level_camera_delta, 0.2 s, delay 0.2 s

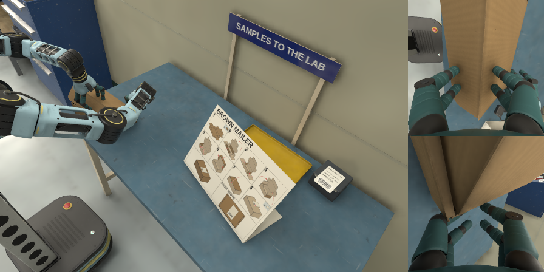R -290 888 1008, -41 76 50, -60 -64 47, 14, tips 18 -16 131, 19 15 131, -19 15 131, -19 -15 131. L -432 794 912, 11 98 14, 61 -18 77, 56, tips 19 36 131, 19 -36 131, -19 -37 131, -19 36 131. Base. Camera 956, 4 73 68, 100 -6 0

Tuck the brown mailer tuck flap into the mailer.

R497500500500500500499t500501500i500500500m500500500r500500500 L509527513511500491499t500500500i500500500m500501500r500501500 B500500500
